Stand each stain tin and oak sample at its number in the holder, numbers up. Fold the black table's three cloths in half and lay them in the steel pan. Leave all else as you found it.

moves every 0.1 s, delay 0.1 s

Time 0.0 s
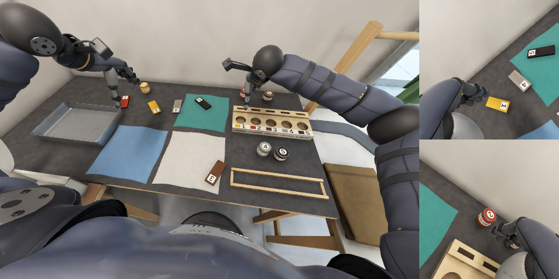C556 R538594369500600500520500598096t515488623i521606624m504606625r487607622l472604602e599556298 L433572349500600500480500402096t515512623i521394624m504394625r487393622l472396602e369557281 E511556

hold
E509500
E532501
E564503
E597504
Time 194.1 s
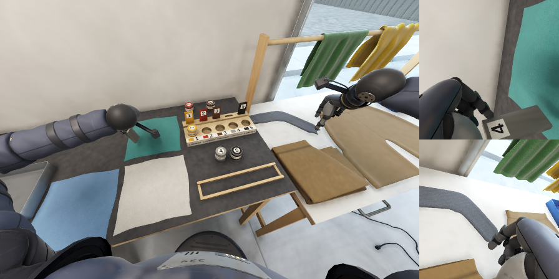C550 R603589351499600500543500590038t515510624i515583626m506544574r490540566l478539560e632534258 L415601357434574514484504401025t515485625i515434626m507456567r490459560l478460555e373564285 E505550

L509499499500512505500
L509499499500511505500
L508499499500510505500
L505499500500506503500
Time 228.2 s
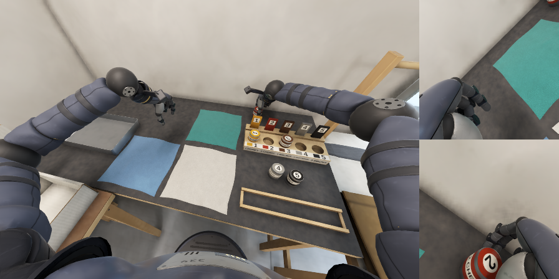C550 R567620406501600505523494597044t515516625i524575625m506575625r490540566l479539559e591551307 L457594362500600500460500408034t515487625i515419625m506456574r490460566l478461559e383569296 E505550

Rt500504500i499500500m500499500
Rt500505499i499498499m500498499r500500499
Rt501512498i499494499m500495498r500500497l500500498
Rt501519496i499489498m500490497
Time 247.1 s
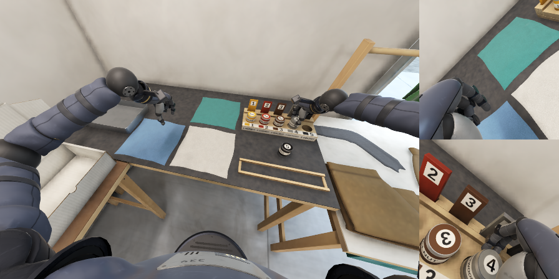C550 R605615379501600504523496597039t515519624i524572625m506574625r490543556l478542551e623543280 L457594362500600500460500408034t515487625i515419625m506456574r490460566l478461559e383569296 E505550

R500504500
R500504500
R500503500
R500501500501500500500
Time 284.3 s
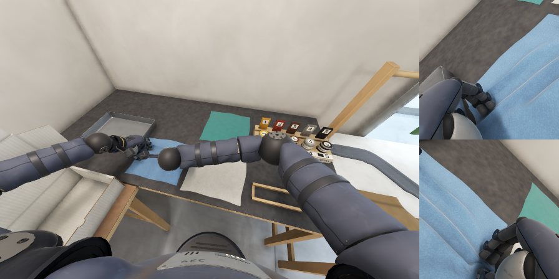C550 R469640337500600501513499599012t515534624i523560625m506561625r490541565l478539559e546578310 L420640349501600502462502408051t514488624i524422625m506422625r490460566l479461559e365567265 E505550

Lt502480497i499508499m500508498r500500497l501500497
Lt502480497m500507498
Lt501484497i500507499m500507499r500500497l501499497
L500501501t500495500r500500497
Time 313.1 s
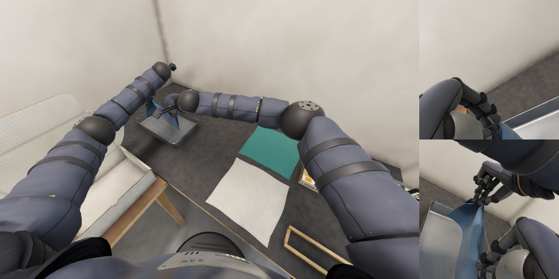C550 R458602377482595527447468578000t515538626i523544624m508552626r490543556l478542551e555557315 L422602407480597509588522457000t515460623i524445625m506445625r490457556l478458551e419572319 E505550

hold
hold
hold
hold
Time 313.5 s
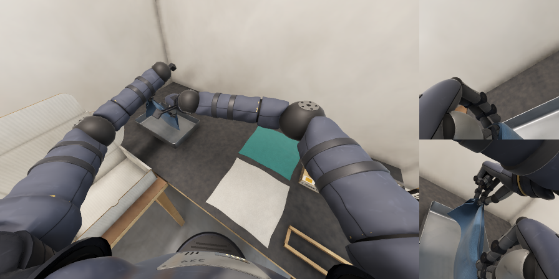C550 R458602377482595527447468578000t515538626i523544624m508552626r490543556l478542551e555557315 L422602407480597509588522457000t515460623i524445625m506445625r490457556l478458551e419572319 E505550

hold
hold
hold
hold
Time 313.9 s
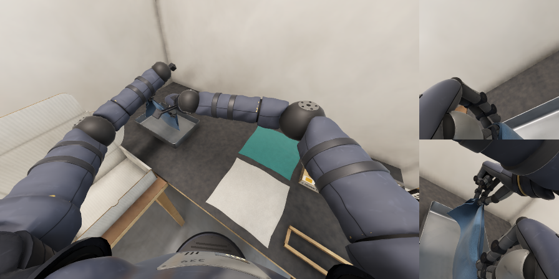C550 R458603377482595527447468578000t515538626i523544624m508552626r490543556l478542551e555557315 L422603407480597509588522457000t515460623i524445625m506445625r490457556l478458551e419572319 E505550

hold
hold
hold
hold
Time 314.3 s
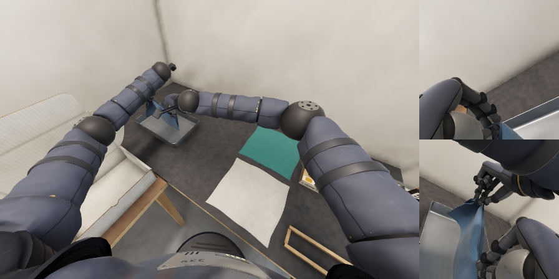C550 R458603377482595527447468578000t515538626i523544624m508552626r490543556l478542551e555557315 L422603407480597509588522457000t515460623i524445625m506445625r490457556l478458551e419572319 E505550

hold
hold
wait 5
R500501499 L500501500
R499505498 L499506499
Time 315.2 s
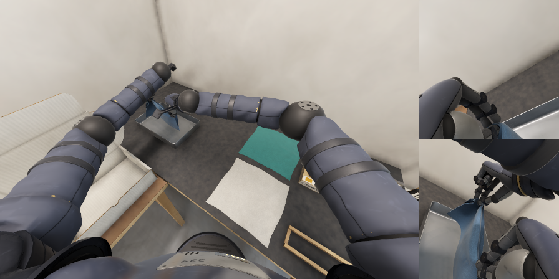C550 R458603377482595527447468578000t515538626i523544624m508552626r490543556l478542551e555557315 L422603407480597509588522457000t515460623i524445625m506445625r490457556l478458551e419572319 E505550

R497509497501499501500 L498511498501499501500
R496511496 L498513499501499502500
R496512495501499501500 L498514499501499502500
R496512495 L498514498501499502500
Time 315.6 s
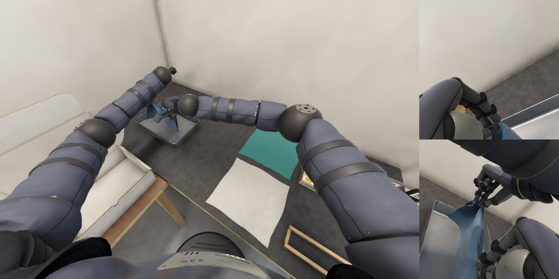C550 R457607376481594527446466577000t515538626i523544624m508552626r490543556l478542551e555561315 L422607407478597510588524459000t515460623i524445625m506445625r490457556l478458551e419575318 E505550

R497511496501499500500 L498514498501499502500
R496512496501499501500 L498513499501499502500
R497511497501499501500e498516498 L498513499
R500507500500501500500e500515497 L500509501501504501500
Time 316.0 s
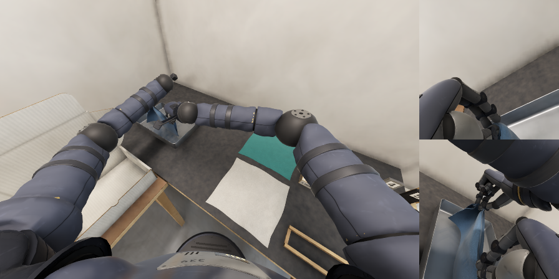C550 R455612374479594528445465576000t515538626i523544624m508552626r490543556l478542551e554566314 L421613406475596511588527460000t515460623i524445625m506445625r490457556l478458551e420578317 E505550

R503504504499503499500e498509498 L502504504501508501500
R504503506499504499500 L503502505500510500500
R504503507498504499500 L503503506500511500500
R506506509498504498500 L505506508501511501500
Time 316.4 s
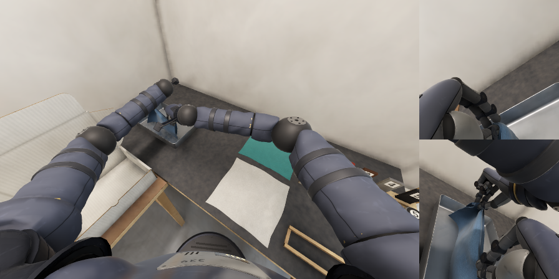C550 R456614376481594528448466579000t515538626i523544624m508552626r490543556l478542551e552568314 L422616408476596514582528450000t515460623i524445625m506445625r490457556l478458551e416579316 E505550

R507510511498504498500 L506510509501511501500
R508512511498504499500 L507511510500511500500
R508512511498504499500 L506511510500510500500
R508512511498504499500 L506512510501510500500
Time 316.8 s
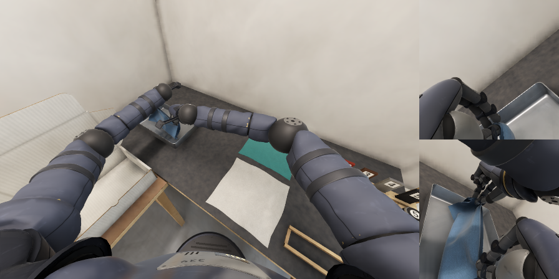C550 R459618380485595526453470583000t515538626i523544624m508552626r490543556l478542551e550569313 L424620412478596519572529437000t515460623i524445625m506445625r490457556l478458551e416581315 E505550

R508513512498503499500 L507512511501510500500
R508513512499503499500 L507512511501509500500
R508513512499504499500 L507512511501509500500
R508513512498504499500 L506511510501509500500
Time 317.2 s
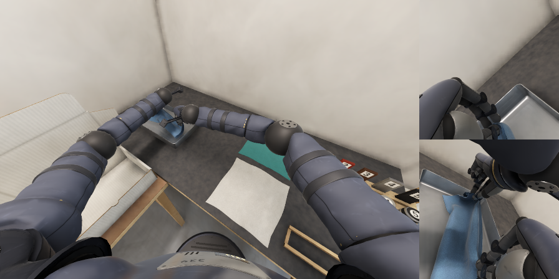C550 R463624386488596524457473586000t515538626i523544624m508552626r490543556l478542551e548571312 L427625417481596522562529428000t515460623i524445625m506445625r490457556l478458551e418583315 E505550

R508513512498503499500 L506511510501509501500
R508513512499503499500 L506512511500508501500
R508513512499503500500 L507512511500508500500
R508513512499503500500 L507512511501508500500
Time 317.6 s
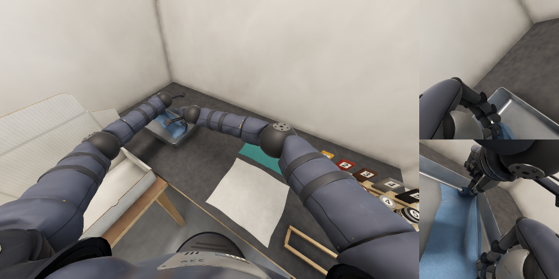C550 R466630391490597522461476589000t515538626i523544624m508552626r490543556l478542551e544573312 L430631422483595525552530420000t515460623i524445625m506446625r490457556l478458551e421583316 E505550

R509513512499503499500 L507513511501508500500
R508513512498503499500 L507512511501508500500
R507512511 L506510510501507500500
R505507507500502500500 L504506506
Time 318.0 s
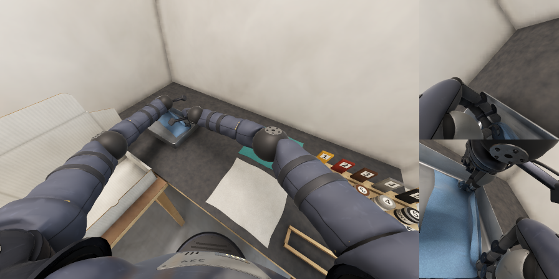C550 R470636396492598520464479591000t515538626i523544623m508552626r490543556l478542551e538575310 L433636427486595528542531415000t516460623i524445625m506446625r490457556l478458551e426584317 E505550

R502502503500501500500
L502500501500501500500
hold
hold
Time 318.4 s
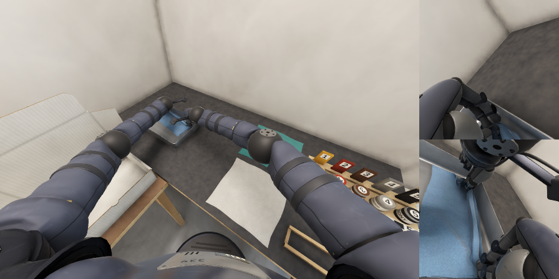C550 R471637398492598519465479591000t515538626i523543623m508552626r490543556l478542551e537575310 L434637428487595528540531414000t516460623i524446625m506446625r490457556l478458551e427584317 E505550

R499501501 L500501499
R497501502t502519493i500502501m498494496r500499502l500499501 L499502498t501490496i499504498m500504497r500501502l501501501
R497500502t501502497i502513502m499506498r500498506l501499502 L498502497t500503500i500495500m500495500r500503504l501502505
R498500501t500490498i501522502m499514499l501498507 L498502497t499513501i501489500m500488500r500502508
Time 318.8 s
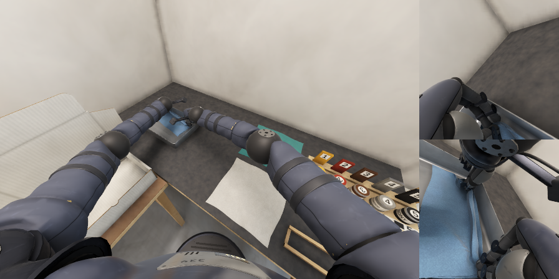C550 R470637398492598519465479591000t515539626i523546624m508553626r490542557l478541552e535575309 L433637428487595528540531414000t516459623i524445625m506445625r490458557l478458552e425584316 E505550

R498500501t500486499i501517500m499514500l501499505 L498501498t499515502i500488501m500488501r500501507
R498500501i500514500m499511501r500500502l500499503 L499500498i500492501l500500502
Rt500494500i500506500m499504500r500500502l500500502 Li499494501r500500502l500500502
R500500500t500499500i500503500 Lt500505501r500500502
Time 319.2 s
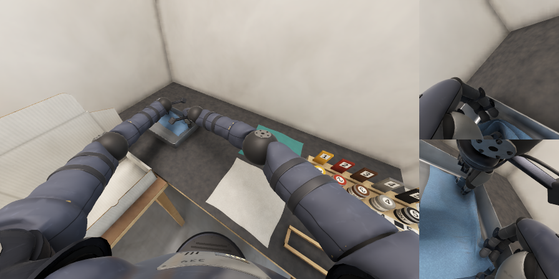C550 R469637399492598519465479591025t515527624i524566625m507568625r490541562l478540557e533575309 L433638427487595528540531414023t515471624i524434626m506433625r490460565l478460557e424585316 E505550

Rm500499500r500500502 L500502500i500499500r500500501l500500502
R500499500r500500502l500500501 L500501500i500501500
R500494501r500500502 L500496500t500505501m500501500e496496501
R500488500t500503499m500499499l501499501 L500490499l501501501e493494501
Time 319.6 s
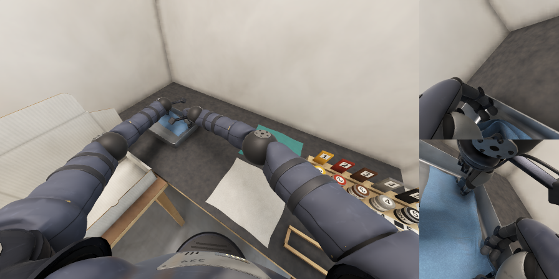C550 R469637398492598519465479591026t515526624i524567625m506567625r490540565l478540559e534575309 L433637427487595528540531414025t515472624i523432626m507433625r490460566l478460559e423584316 E505550

R500483499500499500500t501508499i499498500m500497499r500500499l501500499 L499483499500498500500t500502500
R499479497501497500500t500501500i500501500m500499500r500500501l501500500 L499478498500495500500t500498500
R499478496501497500500t501504500i499499500m500498500r500500499l500500499 L499477497500494500500
R498479497501497500500t500496501i500501501m500502501r500500501l500500501 L499480497500495500500
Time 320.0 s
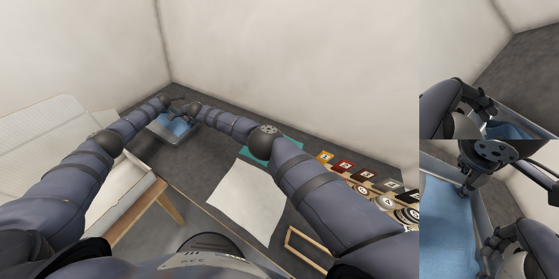C550 R469629398492598520463478590021t515531624i524567625m506565625r490540565l479539559e539571311 L432630426486595527544531416027t515475625i523433626m506434625r490460566l479461559e421581317 E505550

R499488499 L499488498500497500500
R499496499500499500500
hold
Rt500499500
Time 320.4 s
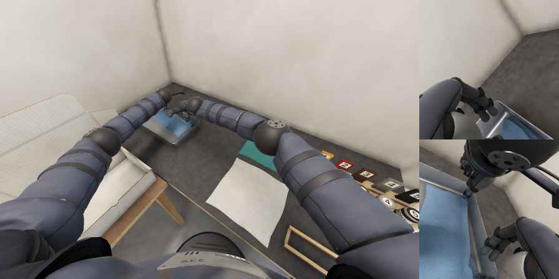C550 R468625397491597521461478589024t515528624i523567626m506567625r490540566l479539559e541569312 L432626425485595527547531417026t515474625i523433626m506434625r490460566l479461559e421581317 E505550

hold
L500499500
hold
L500499500
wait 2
R508499497500501500500t500499500 L508499497500501500500m500499500
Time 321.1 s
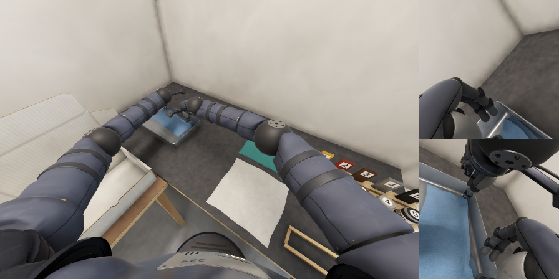C550 R468625397491597521461478589025t515527624i524567626m506567625r490540566l479539559e541569312 L432625425485595527547531417026t515474625i523433626m506434625r490460566l479461559e421580317 E505550

R517499493499502500500m500501500 L517498494499502500500i500499500
R526498490499503500500e534502504 L526498491498504500500
R532498487499504500500t500499500i500501500m500501500 L532497489498505500500t500501500m500499500
R537497485498505500500t500499500 L536497487498506500500m500499500
